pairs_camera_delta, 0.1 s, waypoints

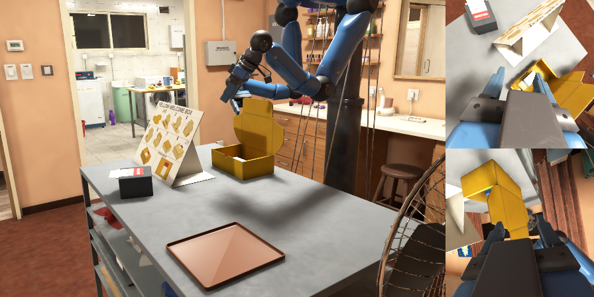R 107 -171 1633, 25 72 -65, 96 -10 26, 70. L 19 -188 1281, -49 75 44, 32 -31 89, 62. Base. Camera 1316, -3 -96 -26

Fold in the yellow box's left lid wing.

R: position x=+8 y=+41 z=-2 rotation rx=-0.2 ry=-0.2 rz=+0.8 | L: position x=+4 y=+27 z=+8 rotation rx=+9.0 ry=-12.4 rz=-10.4 grip=-34 | base forward=+0 left=+0 turn_left=+0.0
